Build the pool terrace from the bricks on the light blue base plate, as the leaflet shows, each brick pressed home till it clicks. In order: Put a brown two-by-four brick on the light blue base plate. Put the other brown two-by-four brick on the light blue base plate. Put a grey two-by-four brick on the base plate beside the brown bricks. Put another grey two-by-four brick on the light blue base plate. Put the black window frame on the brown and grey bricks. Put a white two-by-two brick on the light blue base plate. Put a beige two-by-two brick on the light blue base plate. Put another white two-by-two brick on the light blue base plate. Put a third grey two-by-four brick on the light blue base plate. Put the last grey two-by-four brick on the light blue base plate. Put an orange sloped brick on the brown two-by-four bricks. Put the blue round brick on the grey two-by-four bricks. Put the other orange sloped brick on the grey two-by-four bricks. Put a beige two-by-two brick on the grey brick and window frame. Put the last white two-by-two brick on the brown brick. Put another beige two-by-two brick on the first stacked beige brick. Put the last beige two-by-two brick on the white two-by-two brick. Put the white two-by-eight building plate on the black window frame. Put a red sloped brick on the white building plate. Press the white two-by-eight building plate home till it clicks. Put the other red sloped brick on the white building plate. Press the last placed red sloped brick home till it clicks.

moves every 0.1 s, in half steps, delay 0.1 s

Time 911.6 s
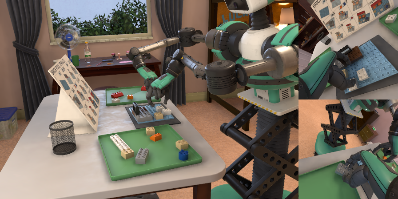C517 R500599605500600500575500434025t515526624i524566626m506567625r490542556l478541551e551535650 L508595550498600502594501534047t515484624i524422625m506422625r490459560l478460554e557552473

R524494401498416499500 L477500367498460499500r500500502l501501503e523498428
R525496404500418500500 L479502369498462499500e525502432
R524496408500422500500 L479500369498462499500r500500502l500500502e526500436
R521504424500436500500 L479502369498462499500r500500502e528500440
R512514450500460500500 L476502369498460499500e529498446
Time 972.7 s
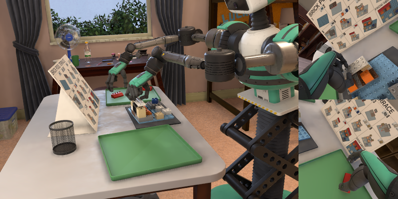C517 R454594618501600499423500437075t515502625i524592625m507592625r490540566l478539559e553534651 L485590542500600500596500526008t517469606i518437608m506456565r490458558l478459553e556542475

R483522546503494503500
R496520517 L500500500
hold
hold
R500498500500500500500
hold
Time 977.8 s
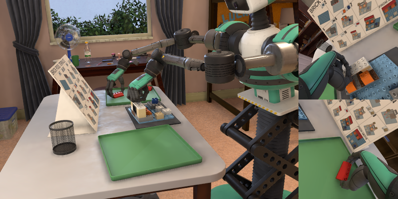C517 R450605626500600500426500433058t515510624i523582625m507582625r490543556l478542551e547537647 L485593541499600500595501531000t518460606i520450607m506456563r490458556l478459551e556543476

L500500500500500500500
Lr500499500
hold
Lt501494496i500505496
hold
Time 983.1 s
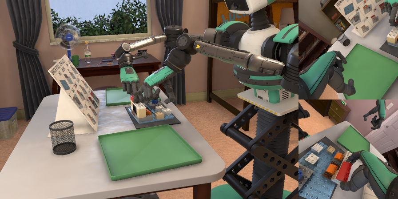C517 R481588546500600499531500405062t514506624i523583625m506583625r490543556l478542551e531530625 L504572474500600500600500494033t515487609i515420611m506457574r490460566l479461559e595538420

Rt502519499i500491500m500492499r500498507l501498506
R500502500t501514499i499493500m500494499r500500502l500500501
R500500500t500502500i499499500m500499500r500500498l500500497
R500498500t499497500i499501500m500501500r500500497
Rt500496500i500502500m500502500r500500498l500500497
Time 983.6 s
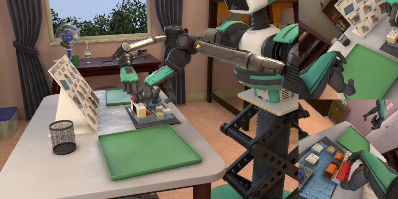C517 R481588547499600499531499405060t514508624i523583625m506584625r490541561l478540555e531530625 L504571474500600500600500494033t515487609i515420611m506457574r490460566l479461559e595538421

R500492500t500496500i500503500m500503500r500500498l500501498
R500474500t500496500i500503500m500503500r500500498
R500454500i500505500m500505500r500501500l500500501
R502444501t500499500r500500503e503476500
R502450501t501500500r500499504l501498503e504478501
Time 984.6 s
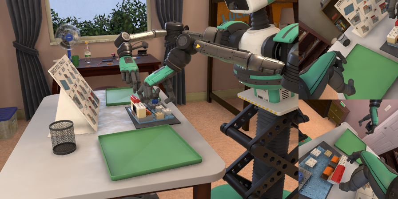C517 R481577546499600500531500405072t515503624i523590625m506590625r490540565l479538557e532525625 L504571474500600500600500494033t515487609i515420611m506457574r490460566l479461559e595538421

Ri500502500m500498500l500500501
Rt500496500i498506500m499482494
Rt500490500i495511500m499463478
Rt500487499i493512499m500460460l500501501
Rt500489498i494509498m500473458
Rt500494499i498505499
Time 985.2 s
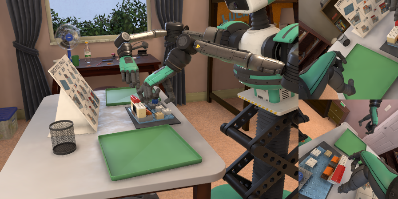C517 R481577547499600500531500405069t515492624i518603625m505549595r490540566l479539559e532525625 L504572474500600500600500494033t515487609i515420611m506457574r490460566l479461559e595538421

Ri498501499
Ri499502499m500499496
hold
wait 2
R503502513500514500500t500507501i500490502
R506504528500528500500t500513501i500485502
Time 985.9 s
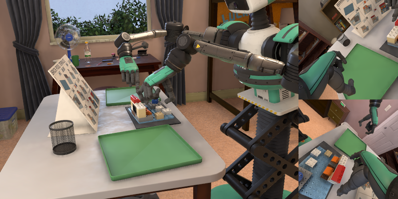C517 R481577547499600500531500405072t515488623i515606623m506543575r490540566l479539559e532525625 L504572474500600500600500494033t515487609i515420611m506457574r490460566l479461559e595538421

R505508541500538500500t500515500i500483497
R506508546500542500500t500512495i500487491
R507512555500554500500t500511489i500488484
R508512566500564500500t501512484i501490486 L500500500
R511514571500568500500t501510487i501490492
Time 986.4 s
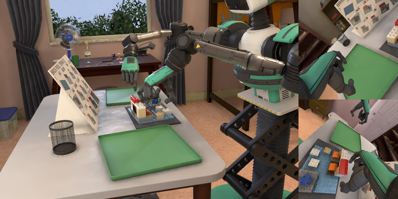C517 R482579556499600500499500400040t515507620i515582616m506543575r490540566l479539559e540526638 L504572474500600500600500494033t515487609i515420611m506457574r490460566l479461559e595538421

R510514573500570500500t501511492i501490497
R511516571500570500500t501510497i501490500
R510514570500570500500t501511499i501488500
R510514570501570498500t501509500i501495500
R508514572501570498500t501506500i501494500
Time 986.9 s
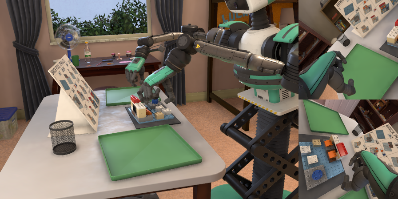C517 R484582574499600500442499418016t517524607i517566608m506543575r490540566l479539559e557532654 L504572474500600500600500494033t515487609i515420611m506457574r490460566l479461559e595538421

R510516573501570498500t501505500
R508516572500572500500t500500499i500497498
R508514572501572498500t500504497i502490495m500500498r500500498l500500499
R508514572503570500500t499500500i500499500m500501500r500500501l500500501e535522511
R510514573503570500500t500502500i500499500r500500501e531520507
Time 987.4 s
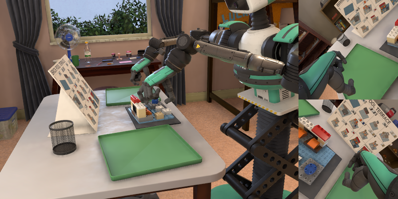C517 R486586592500600499406500466005t518531606i518560607m506543574r490540566l478539559e571538661 L504572474500600500600500494033t515487609i515420611m506457574r490460566l479461559e595538421

R510516573501570498500t501508497i500495498m500500499r500500499l501500499e522518505
R508514572501570498500t500501501i499502501m500500501r500501500l501500500e513510503
R511516571501570498500r499500500
R510514570503572500500t500497502m500500501r500500501l500500501
R508514572503572500500
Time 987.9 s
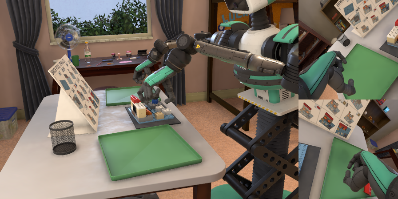C517 R488590611500600499403500526001t518535606i518558607m506544574r490541566l479539559e576542662 L504572475500600500600500494033t515487609i515420611m506457574r490460566l479461559e595538421

R510516573501570498500
R510516573501570498500
R510514573503570497500
R508514572503570497500
R508514572501570498500
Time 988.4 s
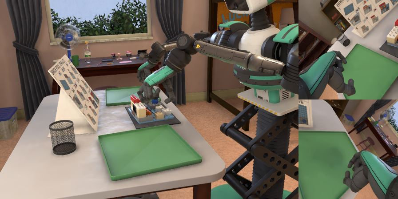C517 R490593627499600499431500573003t518534606i518560608m506543574r490540566l479539560e575541662 L504572475500600500600500494033t515487609i515420611m506457574r490460566l479461559e595538421

R508514572503572500500
R510514573503570500500
R510514570501570498500
R509516567500566500500
R509518559502558501500
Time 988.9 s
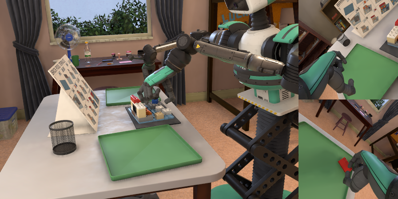C517 R492597647500600500492500600003t518534606i518560608m506543574r490540566l479539560e570539661 L504572474500600500600500494033t515487609i515420611m506457574r490460566l479461559e595538421

R505522541503540500500
R504522524501522498500
R501516508
R502506504500502500500
hold
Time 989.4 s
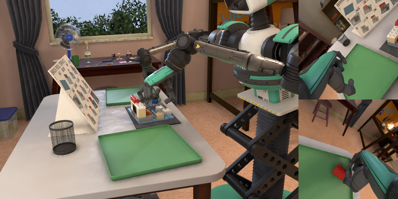C517 R493602656500600500523500597003t518534606i518560608m506543574r490540566l479539560e567538659 L504572474500600500600500494033t515487609i515420611m506457574r490460566l479461559e595538421

hold
hold
R498506499
R497514497
R498520499
R500520500
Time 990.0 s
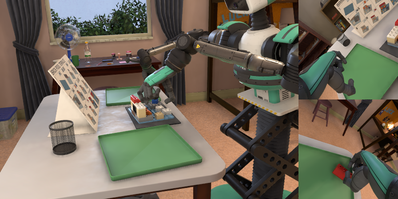C517 R493603656500600500523500597003t518534606i518560608m506543574r490540566l479539560e566538659 L504572474500600500600500494033t515487609i515420611m506457574r490460566l479461559e595538421

R500514500
R500508500
hold
Rt500499501
Rt499502501i500497500
Rt500504501i501495500
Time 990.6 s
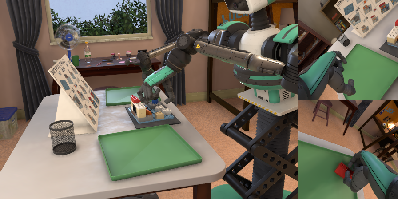C517 R493607656500600500523500597002t518534606i518560608m506543574r490540566l479539560e566538659 L504572474500600500600500494033t515487609i515420611m506457574r490460566l479461559e595538421

Ri500499500
hold
Rt500499499i500497498
R500504500t500501498i501493496m500500498r500500498l500500498
Rt501504497i502490495m500500497r500500497l501500497
Rm500500497
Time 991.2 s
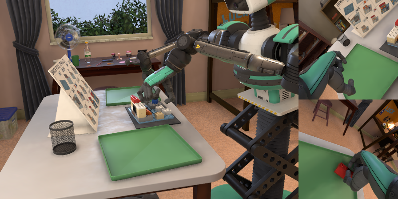C517 R493607656500600500523500597000t518536605i518559608m506543574r490540566l479539559e566538659 L504572474500600500600500494033t515487609i515420611m506457574r490460566l479461559e595538421

Rt500506498m500500497r500500497l501501497
Rm500500497r500500497
Rm500500497l500500498
Rm500500497r500500497l500500498
hold
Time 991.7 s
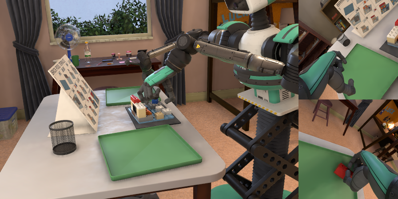C517 R493607656500600500523500597000t518537605i518558608m506543569r490540561l479540555e566538659 L504572474500600500600500494033t515487609i515420611m506457574r490460566l479461559e595538421

Rm500500497r500501497l500501498
R501492498500498500500
R501476493500496500500m500500497r500501498l500501498
R497458469500484500500t500507497m500501498
R493444432500466500500
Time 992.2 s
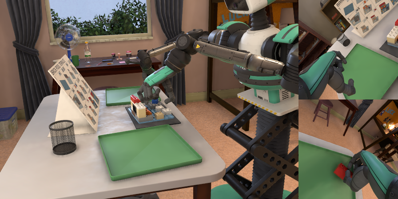C517 R493604655500600500521500598000t518536606i519557608m506543564r490541558l479541552e566538659 L504572475500600500600500494033t515487609i515420611m506457574r490460566l479461559e595538421

R493444398500450500500m500501499r499501499l500501499
R491450379500440500500
R489458372500436500500
R490460370498434499500r500501499e470480489
R492462372498434499500e466474485
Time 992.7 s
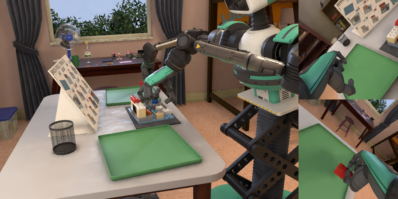C517 R491592628500600501474499597000t518536606i518557608m506545563r490542556l478542551e564537658 L504572474500600500600500494033t515487609i515420611m506457574r490460566l479461559e595538421

R490460370497434500500e464470478
R492462372498436499500e458470476
R489458372498436499500
R489460372500436500500
R489460372497434500500
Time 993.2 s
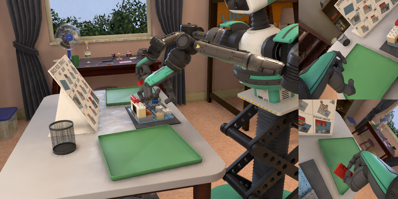C517 R489582595501600501426500568000t518536606i518557608m506545563r490543556l478542551e555529652 L504572474500600500600500494033t515487609i515420611m506457574r490460566l479461559e595538421

R490460370497434500500e459466459
R490458370497434500500e458464453
R487458371497436500500e459462449
R487460371497436500500
R489462372497434500500
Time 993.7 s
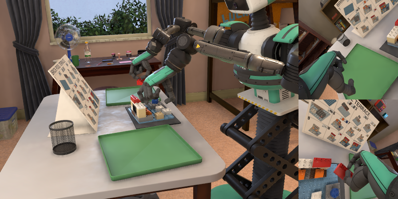C517 R488572563500600501402500517000t518536606i518557608m506545563r490543556l478542551e544521640 L504572474500600500600500494033t515487609i515420611m506457574r490460566l479461559e595538421

R490464370497434500500
R489480377497438500500e464486440
R490506393497446500500e467494442
R491544426497462500500e475510461
R495582462497480500500e481528479 Le499500502
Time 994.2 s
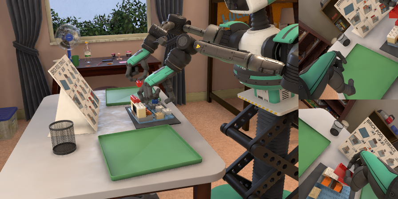C517 R486568533500600501406500466000t518537606i518557608m506545563r490543556l478542551e534516625 L504572474500600500600500494033t515487609i515420611m506457574r490460566l479461559e595538421

R498596490e486534491
R499578502
R500546503
R499520502
hold
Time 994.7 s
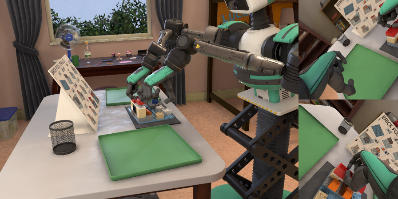C517 R486586530500600500408500461000t518537606i518557608m506545563r490543556l478542551e531522622 L504572475500600500600500494033t515487609i515420611m506457574r490460566l479461559e595538421

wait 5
R502498501
Rt499507496i501493497
hold
R500498500
Rt500508496i502492496
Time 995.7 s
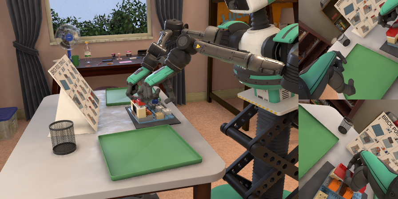C517 R486586530500600500408500461000t518537606i518557609m506545563r490543556l478542551e531523622 L504572474500600500600500494033t515487609i515420611m506457574r490460566l479461559e595538421

R499500502499498504500
R498502506498496512500
R498504509499496514500
R499504507500496513500
R499504504501498508500t500506497
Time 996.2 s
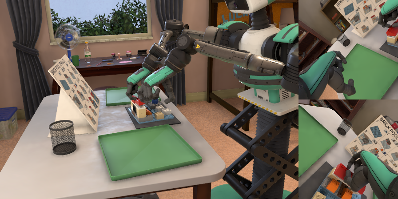C517 R485586531494600499409494459000t517537606i519557609m506545563r490543556l478542551e532523624 L504572474500600500600500494033t515487609i515420611m506457574r490460566l479461559e595538421

R500506500
R500506500
R499508502
R500512503
R502520504
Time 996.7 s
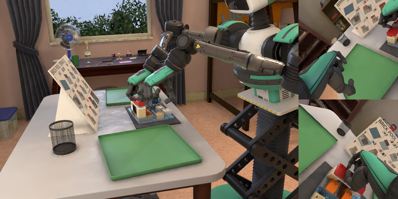C517 R485587531490600499410491458000t517537605i519557610m506545563r490543556l478542551e532524624 L504572474500600500600500494033t515487609i515420611m506457574r490460566l479461559e595538421

R505530504t501507497i501491495
R509540505i501490495
R509546505t500503500i500493497
R508548506m500500502r500500502l501499502
R506548505
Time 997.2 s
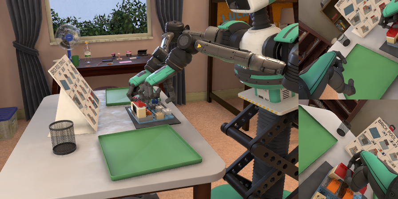C517 R485588531488599498410489459000t517538603i519559608m506545563r490543556l478542551e532525625 L504571475500600500600500494033t515487609i515420611m506457574r490460566l479461559e595538421

hold
R501534506t502503503i502489496m500500501
R493514502e498494496
R492504501
R492504501t502505502i502488495m500500499r500500499l500501499
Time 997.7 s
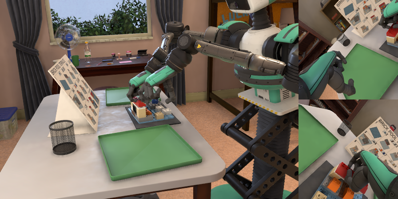C517 R486589531489599498410490458000t517539601i518560608m506545565r490542558l479541553e532525625 L504572474500600500600500494033t515487609i515420611m506457574r490460566l479461559e595538421

Rm500500498
Rt501507499r500501498
Rt501507498l500500499
R499506502t501505499i502493496
R499502502t500502500i500497499r500499500
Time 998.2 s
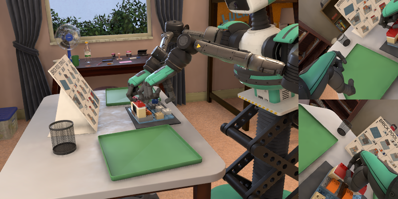C517 R485588531490600499410491458000t517537604i518558609m506545563r490543556l478542551e532524624 L504571474500600500600500494033t515487609i515420611m506457574r490460566l479461559e595538421

R497496500t500499500i500501500r500499501l500500501
R497486500t499498500
R500476500500502500500t500499502i501497498m500499511r500498510l501497508
R502470501499506494500t500502500i501493496m500499509r500498508l501497507
R504470501500512490500t501506499i501491495m500500504r500499503l501499503
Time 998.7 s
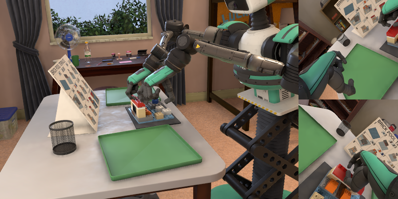C517 R485585532491600499409491459000t517536605i519557608m506543568r490541562l479540556e532524625 L504572474500600500600500494033t515487609i515420611m506457574r490460566l479461559e595538421

R503470500500514487500t500500501i500498500m500501503r500500502l500500502
R503472500500514487500t500502502i500498502m500500503
R500480500500510490500t500502502i500499502
hold
Rt500501499i500499499
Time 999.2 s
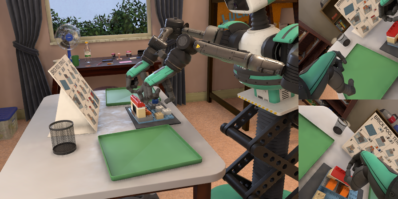C517 R485579532500600500405500468000t518539607i519552608m506543574r490540565l479539559e532521623 L504572474500600500600500494033t515487609i515420611m506457574r490460566l479461559e595538421

Rt500502498i500496498m500500499r500500499l500500499
Rm500500497r500500497l500501498
Rl501500497
Rm500500497r500500497l501500497
R500502500m500500497r500501498l500500498
Rl500501499
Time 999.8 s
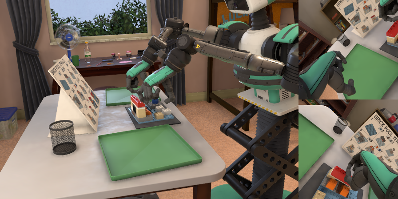C517 R485579532500600500405500469000t517539606i519551608m506543571r490540562l479539556e532521622 L504572474500600500600500494033t515487609i515420611m506457574r490460566l479461559e595538421

Rm500501498l500501499
Rr499500499
Ri500499499
hold
R502508501
R502520501502502501500e498502499
R503530503e497504495
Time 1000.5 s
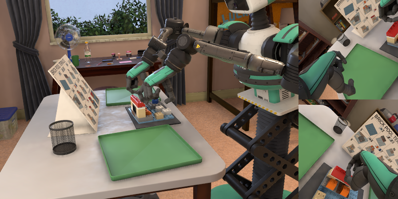C517 R485581532500600500405500469000t517540606i519551608m507544568r490541561l478540555e531521622 L504572474500600500600500494033t515487609i515420611m506457574r490460566l479461559e595538421

R502528501e497504495
R502522501
R500516500
R500516500
R503522500t500501499
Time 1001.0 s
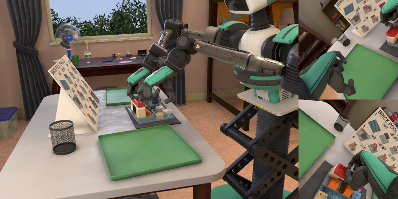C517 R485587532500600501405500469000t517540606i519551608m507544568r490541561l478540555e531522622 L504572474500600500600500494033t515487609i515420611m506457574r490460566l479461559e595539421

R507526501
R512534502i500499500
R513538503
R513542503
R513542503
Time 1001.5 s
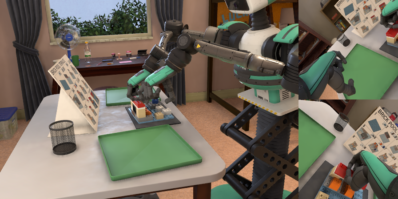C517 R486588532498600499405498470000t517539605i520551604m507544568r490541561l478540555e531524622 L504571475500600500600500494033t515487609i515420611m506457574r490460566l479461559e594538421

R512540502504500495500
R509530502
R503512500
R500504500
R500504500t500502500
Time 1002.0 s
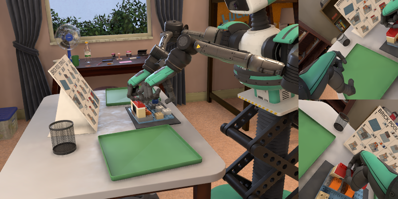C517 R486588532499600499405499470000t517539605i520551604m507544568r490541561l478540555e531524622 L504572475500600500600500494033t515487609i515420611m506457574r490460566l479461559e594539421

hold
hold
hold
R500500500
R500494500t501501500i500502502m500500502r500500501l500500501e501490498
R500492500t500498500i499505502m500499504r500500502l500500502
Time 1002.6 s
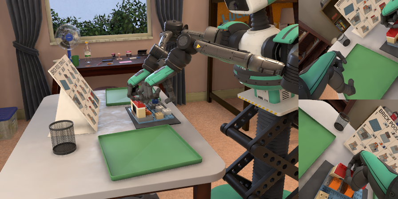C517 R486588532499600500405500470000t517539606i519551606m507544568r490541561l478540555e531524622 L504572474500600500600500494033t515487609i515420611m506457574r490460566l479461559e595538421

R500488500t500497500i499507501m500500505r500500504
R498484499i499506501m500499504r500501503l500500502
R491478498500498500500t500498500i499505500m500500502r500500502l500500502
R481474495500494500500t500493502i499508500m500500501r500500502
R469472493500490500500t500490499i499512500
